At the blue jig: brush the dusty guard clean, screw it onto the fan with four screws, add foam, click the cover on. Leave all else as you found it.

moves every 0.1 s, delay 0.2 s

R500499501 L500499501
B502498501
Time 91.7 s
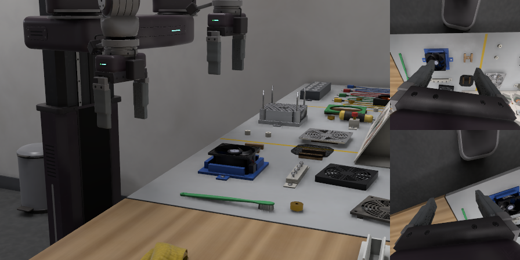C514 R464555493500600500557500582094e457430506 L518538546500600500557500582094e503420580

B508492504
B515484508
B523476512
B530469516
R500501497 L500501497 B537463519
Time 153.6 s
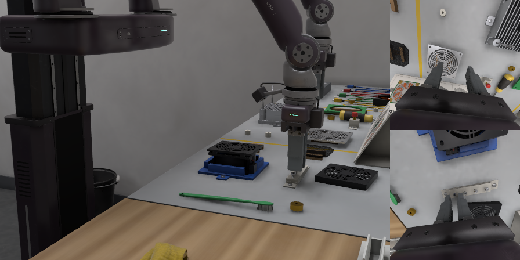C514 R551579495500600500540500592017e507468503 L582562594500600500537500593055e542446597

hold
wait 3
R498503500
R497507501500499500500
R497508501
R498507500
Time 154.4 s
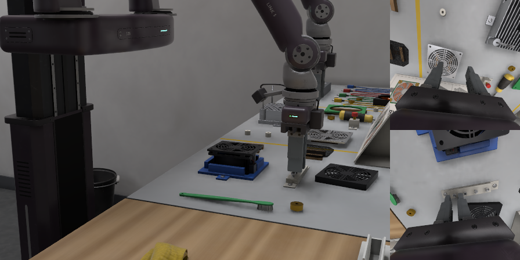C514 R551581495500600500540500592017e507470503 L582562595500600500538500593055e542446597

R499504500
hold
hold
R499499499500500500483
hold
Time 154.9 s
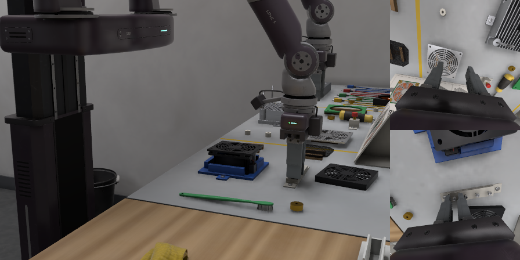C514 R551583496500600500540500592017e507471503 L582562594500600500538500593055e542446597

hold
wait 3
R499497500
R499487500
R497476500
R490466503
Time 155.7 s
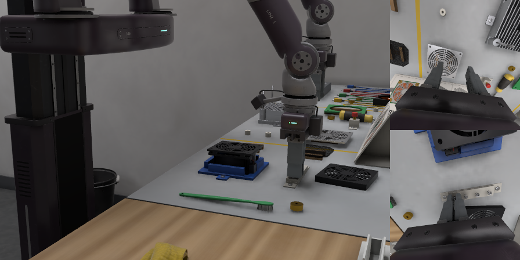C514 R551582496500600500540500592008e507470503 L582563594500600500538500593055e542446597

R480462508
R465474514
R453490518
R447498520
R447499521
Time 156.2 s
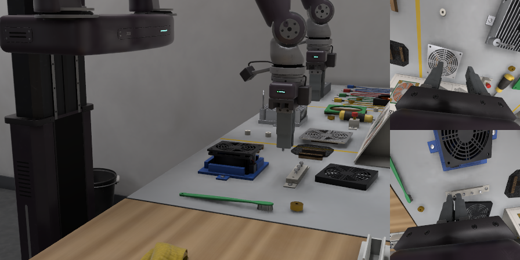C514 R540568500501600500540500592008e501451507 L582562595500600500537500593055e542446597

R447500521
R449501520
R460506516
R473511510
R487509504
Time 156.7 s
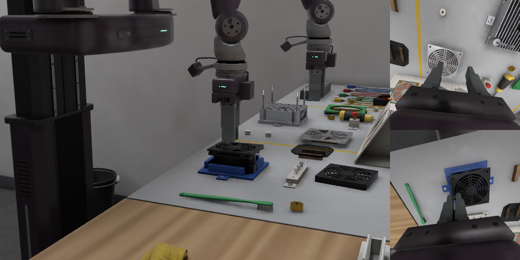C514 R514568511500600500540500592008e494444513 L582562595500600500538500593055e542446597

R495503501
hold
hold
hold
hold
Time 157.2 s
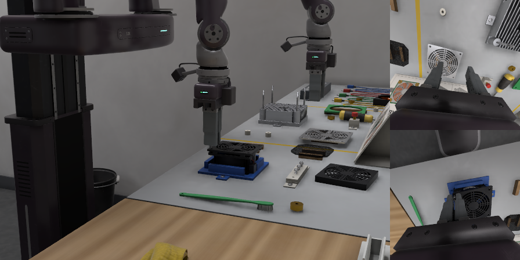C514 R509571513500600500540500592008e494446513 L582563594500600500538500593055e542446597

hold
R509497511
R520495523
R526495530
R528498532
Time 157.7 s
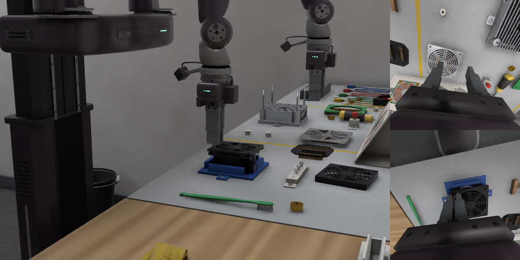C514 R513570517500600500540500592008e495446518 L582562594500600500537500593055e542446597

R530499533
R528501532
R519505522
R509511511
R503513504
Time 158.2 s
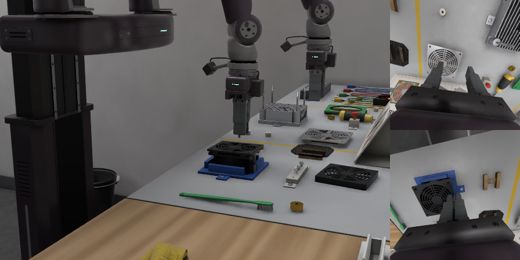C514 R528571534499600499540501592008e499450528 L582563595500600500538500593055e542446597

R500513500
R498508499
hold
hold
hold
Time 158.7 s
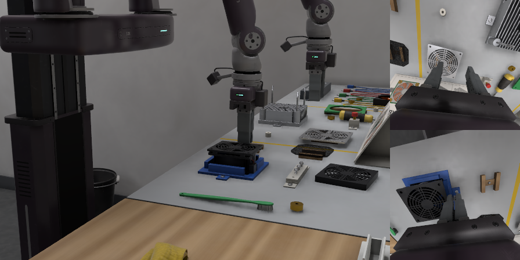C514 R529576535500600500540500592008e500455529 L582562595500600500538500593055e542446597

hold
R499500499
R499500498
R498499497
hold
R498499498
R498499497
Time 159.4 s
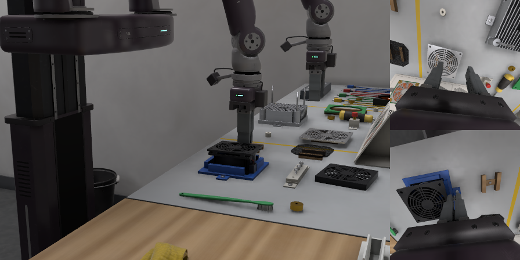C514 R529576534500600500540500592008e500455529 L582563595500600500538500593055e542446597

R498499497
R498499498
R498499498
R498499498
R498499498
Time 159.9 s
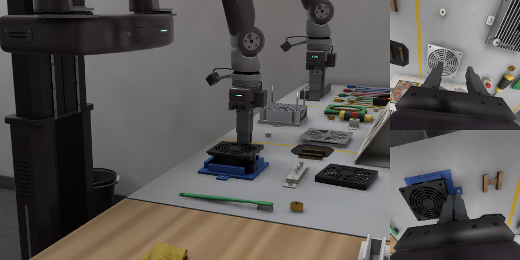C514 R528576533500600500540500592008e500455528 L582563595500600500538500593055e542446597

hold
hold
R499492501
R497485501
R488484491
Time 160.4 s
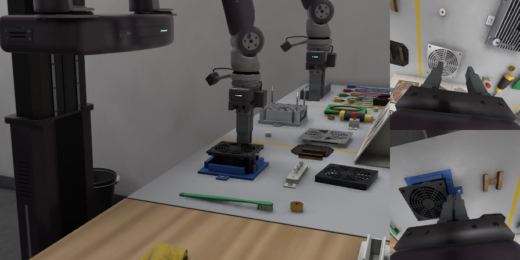C514 R528576533500600500540500592008e500454528 L582563595500600500537500593055e542446597

R478487477
R469492467
R465497462
R465502464
R471505470
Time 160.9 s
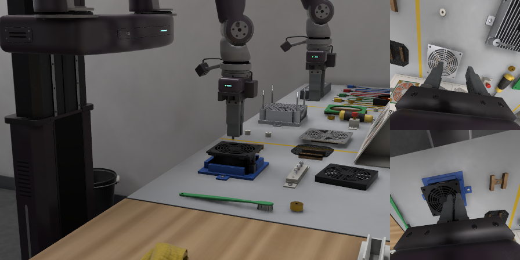C514 R518570523500600501539499592008e496446519 L582562595500600500538500593055e542446597

R482504482
hold
hold
hold
hold
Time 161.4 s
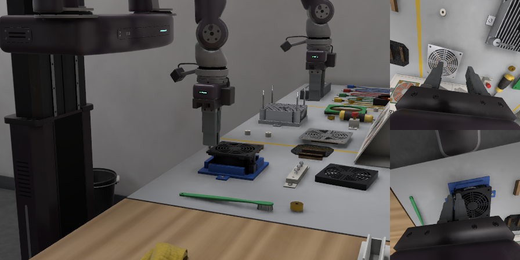C514 R509571512500600500540500592008e494446513 L582562594500600500537500593055e542446597

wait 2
R499500500
R500502501
R500503501
hold
R499501499
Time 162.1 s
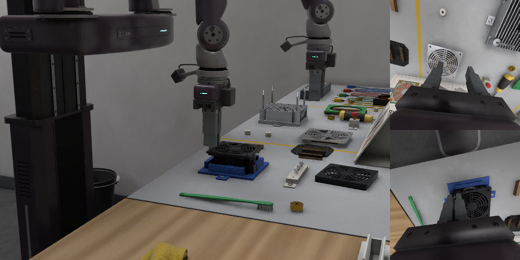C514 R509572513500600500539500592008e495447514 L582562595500600500538500593055e542446597

R499501499
R500501499
R500501500
R499501500
R499501500
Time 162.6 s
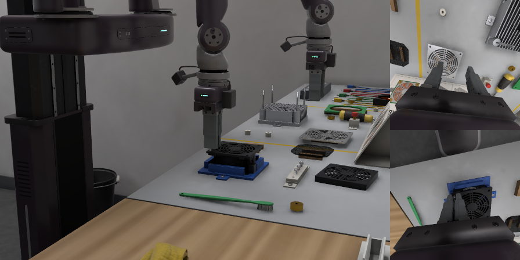C514 R509573513500600500540500592008e495448513 L582562594500600500538500593055e542446597

R499501499
R498502499
hold
R499501500
R499501500
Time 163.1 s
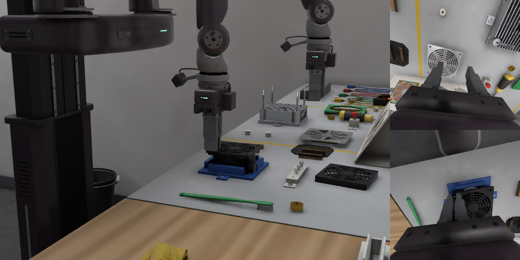C514 R509574513500600500540500592008e496449513 L582562595500600500538500593055e542446597

R499499500
hold
hold
hold
hold
hold
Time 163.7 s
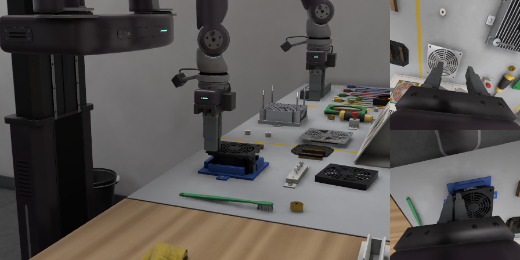C514 R509574513500600500540500592008e496449513 L582562594500600500538500593055e542446597

R499499500500500500510
R499499500500500500509
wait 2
R502497498
R511489496
R524486494
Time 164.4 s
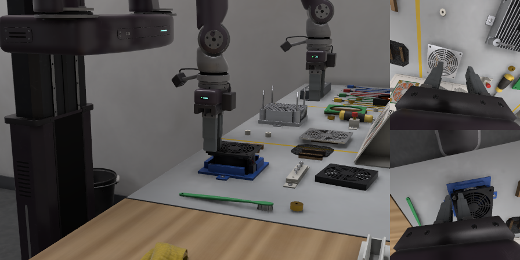C514 R509574513500600500540500592017e496448513 L582562595500600500537500593055e542446597

R536492491
R545499488
R549502486
R550502486
R549502487
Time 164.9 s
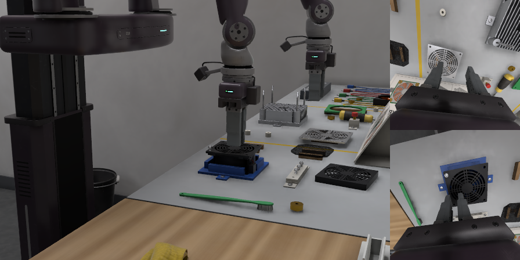C514 R527571508499600500540500592017e500451510 L582562595501600500537500593055e542446597

R545504488
R538508490
R528514492
R514520496
R504522499
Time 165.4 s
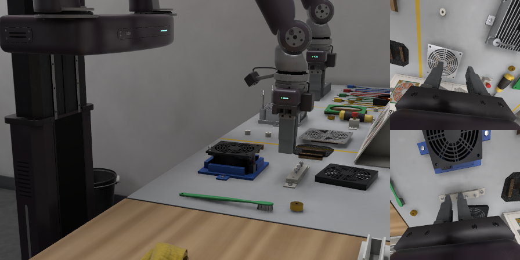C514 R551574502499600500540500592017e507465507 L582562595501600500538500593055e542446597

R499518500
R498512500
hold
hold
hold
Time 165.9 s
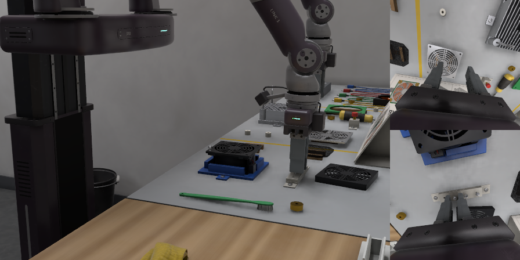C514 R553583501499600500540500592017e508473507 L582562595500600500537500593055e542446597

R499499500500501499483
hold
R499499500500500500500
hold
hold
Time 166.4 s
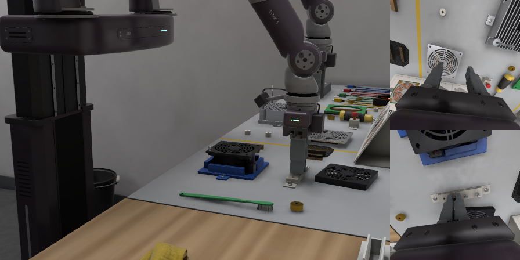C514 R553583501500600500540500592008e508473507 L582562595500600500538500593055e542446597

hold
R498496499
R498488499
R498477501
R495465503
R487463509
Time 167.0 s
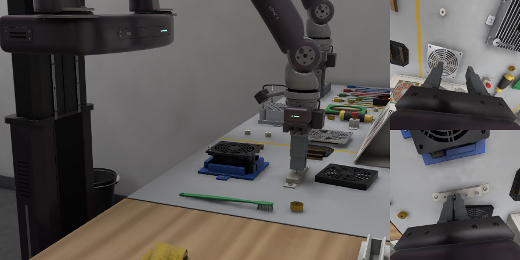C514 R553578501500600500540500592008e507468507 L582563594500600500537500593055e542446597

R475476520
R465490528
R461497530
R461499531
R461500531
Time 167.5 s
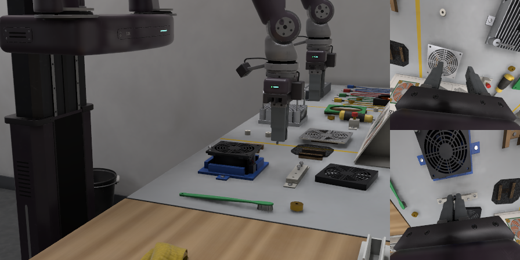C514 R540568512501600499540500592008e502452514 L582562595500600500537500593055e542446597

R461500531
R461499530
R465502527
R475508519
R486511510
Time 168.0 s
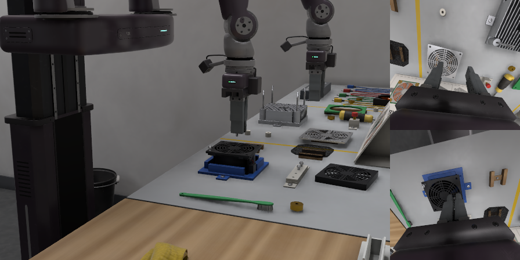C514 R521568529500600499540500592008e496446525 L582562595500600500538500593055e542446597

R494507504
hold
hold
hold
hold
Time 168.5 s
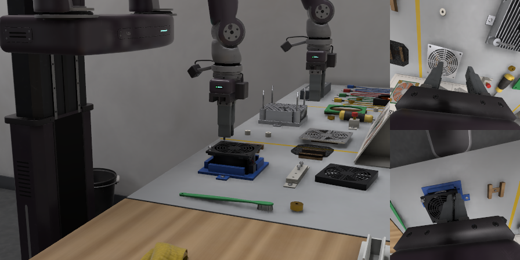C514 R517571532500600500540500592008e496448528 L582563594500600500538500593055e542446597

R499500499
hold
hold
hold
R498499500
R497501501
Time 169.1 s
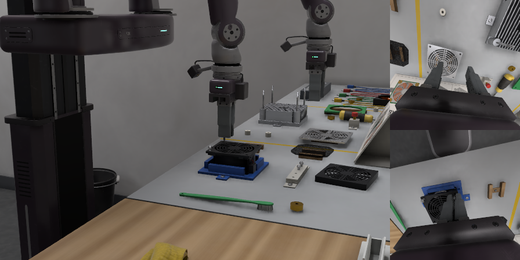C514 R517572531500600500540500592008e496448528 L582563595500600500538500593055e542446597

R497503501
hold
R499501500
R499501500
R499501499
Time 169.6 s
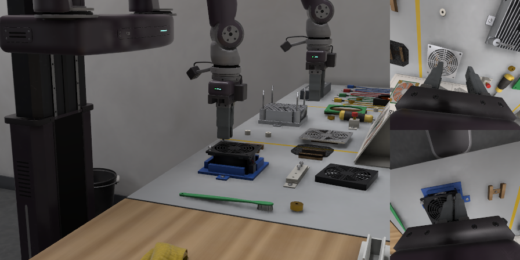C514 R517573532500600500540500592008e496449528 L582562595500600500538500593055e542446597

R499501499
R499501499
R499501500
R499501500
R499501500
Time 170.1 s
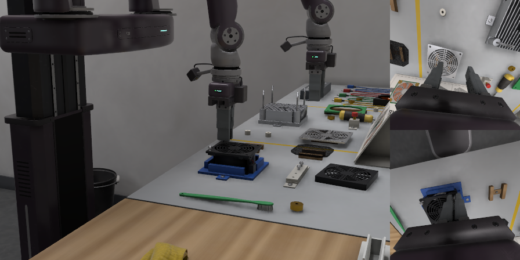C514 R517574532500600500540500592008e497450528 L582562595500600500538500593055e542446597

R499502500
hold
R499499499
hold
hold
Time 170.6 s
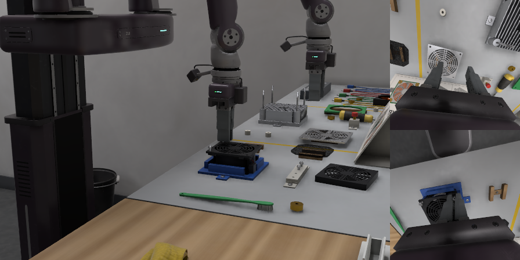C514 R517574532500600500540500592008e497450528 L582562595500600500538500593055e542446597

hold
hold
hold
R499500500
hold
R499501500
R499502500
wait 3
R499499500
R499497500
R499494500
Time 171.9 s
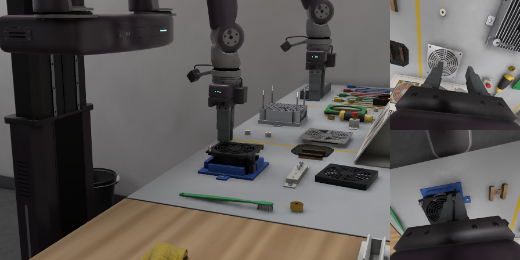C514 R517574532500600500540500592008e497450528 L582563595500600500538500593055e542447597

R498493499
R498500500
hold
hold
hold
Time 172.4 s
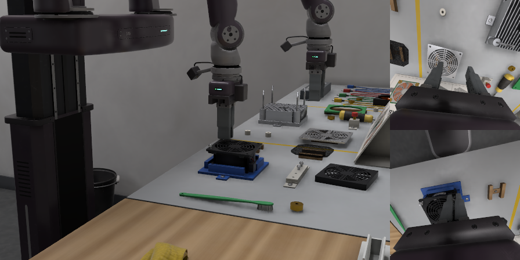C514 R517573532500600500540500592008e496449528 L582562595500600500537500593055e542446597

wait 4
R498500500
R497501500
R497502499
R497501499
hold
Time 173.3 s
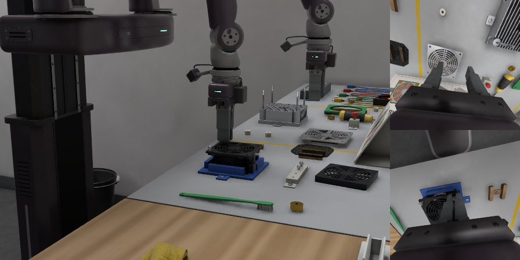C514 R517574532500600500540500592008e497450528 L582562595500600500537500593055e542446597

hold
R497501499500500500510
R497501499500500500509
hold
hold
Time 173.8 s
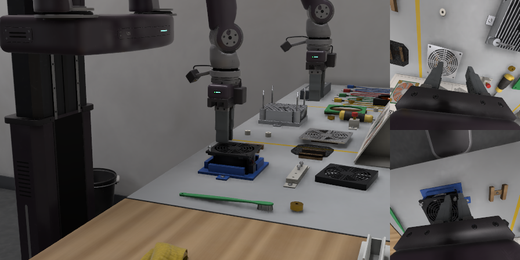C514 R517575532500600500540500592017e497450528 L582562595500600500538500593055e542446597

R502495498
R509487494
R520485487
R532492479
R540499474
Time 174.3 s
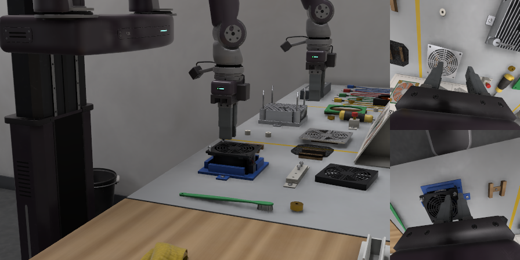C514 R521571529500600500540500592017e497448526 L582562595500600500538500593055e542446597

R543502472
R544502471500500500500
R544502471
R541503473
R535508476
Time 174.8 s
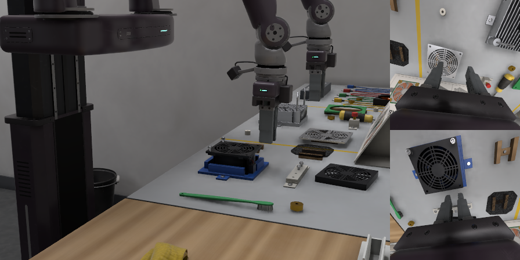C514 R544571515499600501540500592017e504457515 L582563595501600500538500593055e542446597

R526515482
R513521491
R503523498
R499519500
R498512500
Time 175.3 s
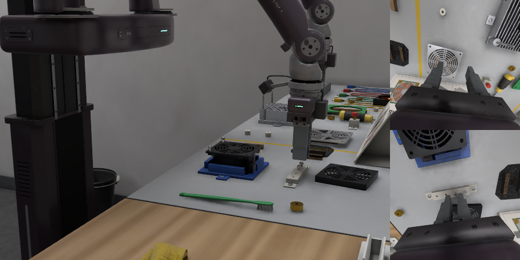C514 R556580507499600500540500592017e509471511 L582563594500600500538500593055e542446597

hold
R499501500
hold
R498499500500500500483
hold
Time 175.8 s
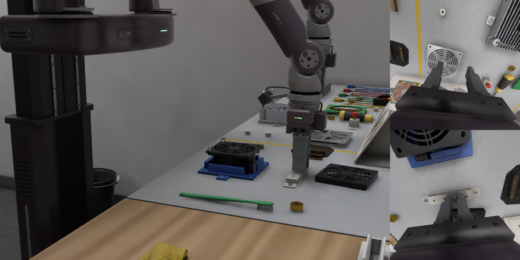C514 R556583507500600500540500592017e509474511 L582562595500600500538500593055e542446597

hold
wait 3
R499496499
R499488499
R498476500
R495464503
